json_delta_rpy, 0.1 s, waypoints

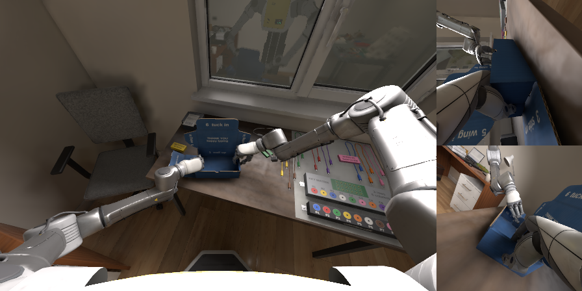R 587 -106 46, 0 25 -97, 1 97 25, 2, tips 16 37 132, 18 62 133, 7 49 64, -11 47 60. L 608 109 40, 82 0 -57, -10 98 -15, 0, tips 17 -44 134, 18 -56 136, 7 -49 68, -11 -47 60. Base. Head 0 49. Camera 132 0 706, 66 0 -75, 0 -100 0

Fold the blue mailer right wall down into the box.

{"right": {"position": {"x": -0.8, "y": -1.4, "z": -0.9}, "rotation": {"roll": 2.0, "pitch": 0.1, "yaw": 0.0}, "grip": 0.06, "thumb": {"thumb_x": -1.0, "thumb_y": -4.0, "thumb_z": 0.0}, "index": {"index_x": -1.0, "index_y": 6.0, "index_z": 1.0}, "middle": {"middle_x": 0.0, "middle_y": -1.0, "middle_z": 1.0}, "ring": {"ring_x": 0.0, "ring_y": -0.5, "ring_z": 0.3}}, "left": {"position": {"x": 1.2, "y": 0.9, "z": -3.4}, "rotation": {"roll": 0.0, "pitch": -0.5, "yaw": 0.3}, "grip": 0.01, "thumb": {"thumb_x": 1.0, "thumb_y": -31.9, "thumb_z": -16.0}, "index": {"index_x": 6.3, "index_y": 30.7, "index_z": -15.5}, "middle": {"middle_x": 0.3, "middle_y": 0.3, "middle_z": -0.2}, "ring": {"ring_x": 0.0, "ring_y": -0.1, "ring_z": 0.0}}, "base": {"forward": -0.5, "left": -0.4, "turn_left": 0.0}, "head": {"pan": 0.1, "tilt": 0.0}}
